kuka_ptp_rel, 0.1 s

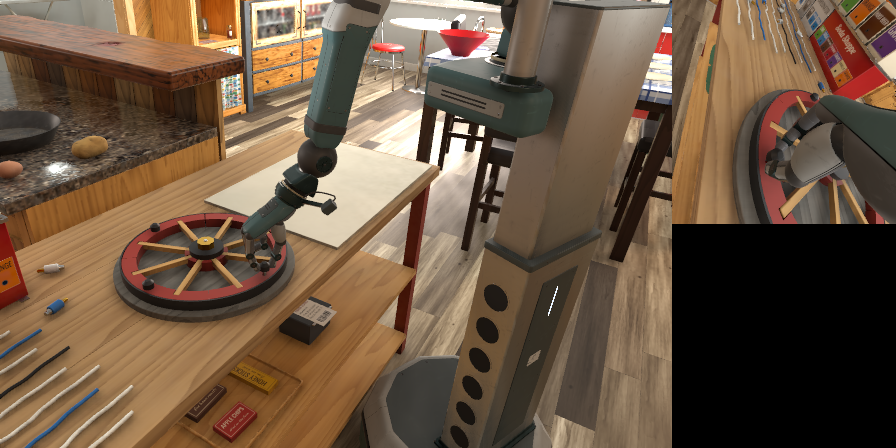R joints -78 71 97 -25 0, 165 549 64, 0 0 -100, 21 98 0, 7, tips 15 31 124, 16 61 125, 7 44 63. Torso joints 870. Base. Camera -560 927 617, 69 -53 -49, -58 -81 5

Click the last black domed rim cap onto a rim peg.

PTP_REL {A1 0.05, A2 0.18, A3 -0.09, A4 -0.08, A5 -0.04}
GRIP(0.0)
SET_middle({middle_x 0.1, middle_y 1.0, middle_z -0.9})
